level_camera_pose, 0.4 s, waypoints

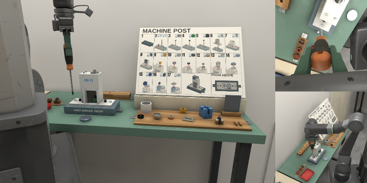R -264 67 764, -1 100 1, 36 1 -93, 31. Camera 303, 0 28 96, 100 1 0
R434517441499600501536501407031

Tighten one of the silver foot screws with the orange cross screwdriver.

R435519441499600501516501401023
